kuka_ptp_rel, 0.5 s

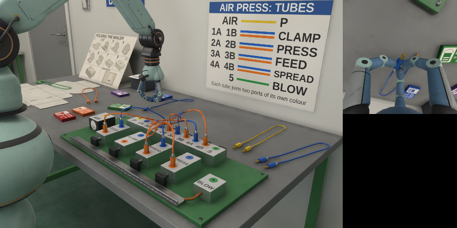R joints 7 45 87 1 41 -79, 551 -68 43, 0 0 -100, 31 95 0, 12, tips 0 -16 132, 11 7 132, -11 7 132. Torso joints 292. Base. Camera -382 -778 406, 78 52 -34, 55 -83 0

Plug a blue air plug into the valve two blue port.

PTP_REL {A1 5.15, A2 -7.69, A3 4.64, A4 0.78, A5 3.09, A6 14.65}
GRIP(0.0)
